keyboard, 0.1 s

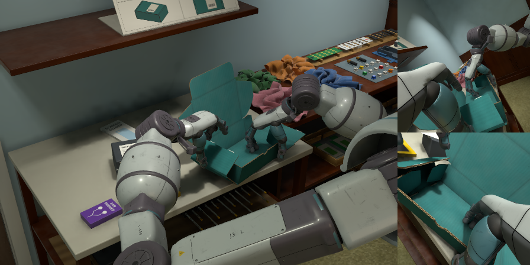R 206 906 1354, 6 100 -4, -83 7 55, 76, tips 21 12 153, 29 111 154, 6 107 154. L 31 803 1232, 32 88 34, -54 47 -70, 68, tips 21 2 154, 21 -117 155, 8 -54 93. Base. Camera 1732, -1 52 85, 100 2 0

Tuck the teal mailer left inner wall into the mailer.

R> x4 L> d7 r1 w7 k3 q3 j1 x2 thumb 0 -2 0 index 0 3 0
